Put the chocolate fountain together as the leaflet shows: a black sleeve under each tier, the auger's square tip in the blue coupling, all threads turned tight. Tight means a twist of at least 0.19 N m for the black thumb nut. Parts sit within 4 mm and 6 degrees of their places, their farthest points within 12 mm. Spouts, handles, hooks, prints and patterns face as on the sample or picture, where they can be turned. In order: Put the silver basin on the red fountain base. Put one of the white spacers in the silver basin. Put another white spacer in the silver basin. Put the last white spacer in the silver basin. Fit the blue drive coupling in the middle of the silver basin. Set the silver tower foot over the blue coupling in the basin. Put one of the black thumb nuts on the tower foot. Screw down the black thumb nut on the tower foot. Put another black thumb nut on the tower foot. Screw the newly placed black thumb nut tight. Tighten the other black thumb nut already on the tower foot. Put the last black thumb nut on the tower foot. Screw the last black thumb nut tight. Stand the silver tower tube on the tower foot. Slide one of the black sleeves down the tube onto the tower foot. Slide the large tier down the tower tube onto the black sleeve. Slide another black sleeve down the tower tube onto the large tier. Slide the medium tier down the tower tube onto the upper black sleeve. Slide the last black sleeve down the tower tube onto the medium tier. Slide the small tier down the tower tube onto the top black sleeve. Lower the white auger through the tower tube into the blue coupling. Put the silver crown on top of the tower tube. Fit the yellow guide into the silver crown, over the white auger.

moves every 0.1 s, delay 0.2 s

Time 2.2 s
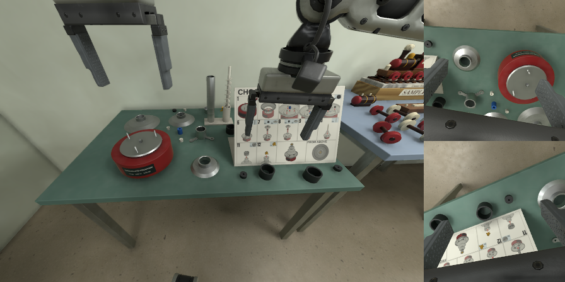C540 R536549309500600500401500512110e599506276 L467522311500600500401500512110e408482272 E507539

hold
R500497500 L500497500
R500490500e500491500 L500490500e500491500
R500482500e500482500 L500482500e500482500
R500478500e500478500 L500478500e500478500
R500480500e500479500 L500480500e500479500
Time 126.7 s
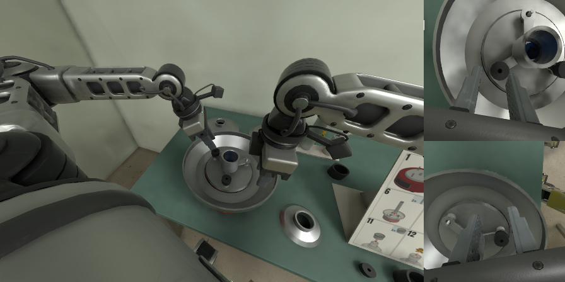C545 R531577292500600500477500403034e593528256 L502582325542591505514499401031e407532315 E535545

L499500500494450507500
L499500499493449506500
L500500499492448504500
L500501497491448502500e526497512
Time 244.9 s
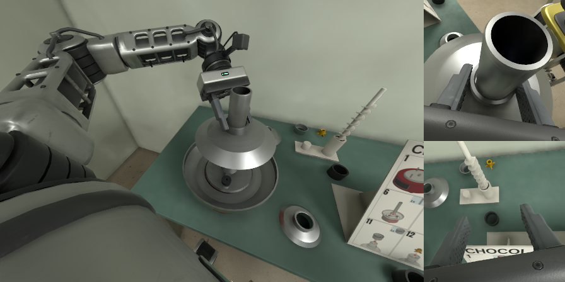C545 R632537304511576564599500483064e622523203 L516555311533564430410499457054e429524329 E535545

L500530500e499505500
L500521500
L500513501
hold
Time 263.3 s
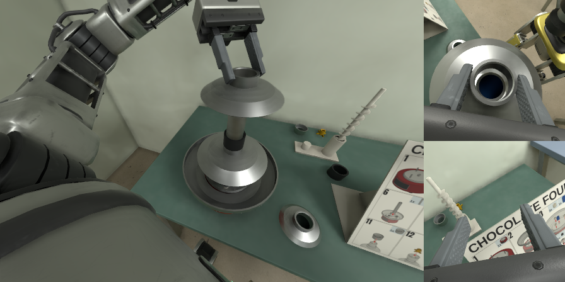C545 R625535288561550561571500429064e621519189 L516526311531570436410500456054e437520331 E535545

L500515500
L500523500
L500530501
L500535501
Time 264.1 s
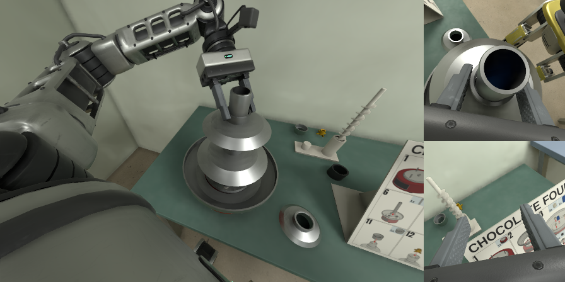C545 R625535288561550561571500429064e621519189 L516548311530571436410499456054e432527330 E535545

L500515500
L500507500
Le498498500
hold
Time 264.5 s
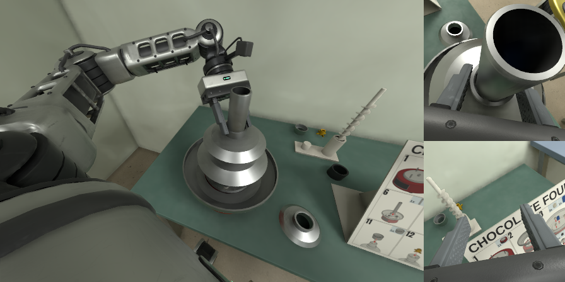C545 R625535288561550561571500429064e621519189 L516557311531570436410499456054e430531330 E535545

hold
R500501500500500500504 L500502500500500500510
hold
L500500500
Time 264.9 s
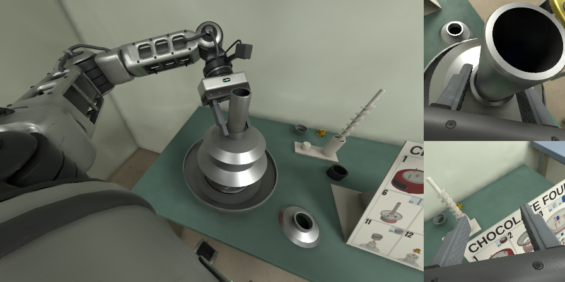C545 R625536288561550561571500429064e621519189 L516558311531571436410500456057e430532330 E535545

hold
R499499502 L499498501
R494499509499503501500 L496492507
R489500518498506502500 L494485514
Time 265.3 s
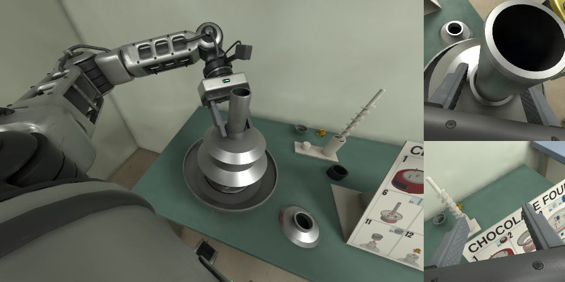C545 R625536288561550561571500429068e621519189 L516558311531571436410499456064e430532329 E535545

R482500530497510504500 L492480521500498500500
R475501540496514505500 L493480524500495500500
R470503547496516505500e476482579 L498487526501489500500
R469508550497515505500 L505496527501483501500e494495497
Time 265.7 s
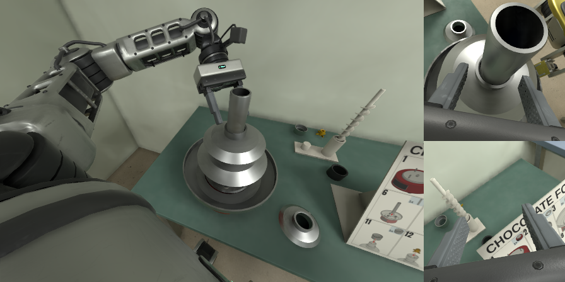C545 R619536297565554553563500422068e620516203 L513551317532571437411500454064e429530329 E535545

R471515549497513505500 L511502531501476501500
R475525546498511504500 L514504535501471501500
R483537538499508503500 L513507537501469501500
R490546528499505502500 L513506537502469501500
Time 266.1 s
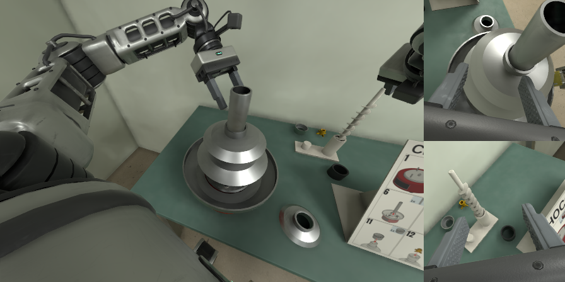C545 R607539318571562534544500410068e608510235 L516549330548572449428499431064e427527328 E535545

R499555515499505502500 L513506537502468501500
R506561505500506503500 L512505538501468501500
R510563496500506503500 L511506539501469502500
R513562490499507503500 L511506539501469502500
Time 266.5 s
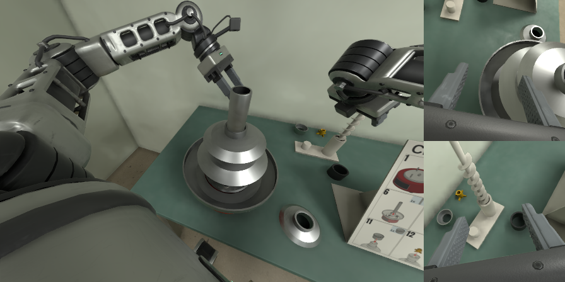C545 R604560328571565526535499406068e599519250 L521552346564573478467500406064e424528327 E535545

R514561487499508503500 L511506538500468501500
R515560487499507503500 L510506537500468501500e510492504
R516558489499506503500 L509505536500470502500e513491505
R517553492500505503500 L507504533500473502500e514493505
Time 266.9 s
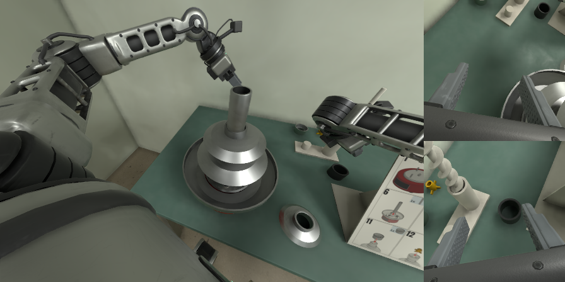C545 R609587324571568518524500403068e600533250 L526554363566575509513500401064e425527327 E535545

R515540496 L505504525500479501500e512495504
R512526499500501500500 L503503516500485500500
R507513500 L501500508500492500500
hold
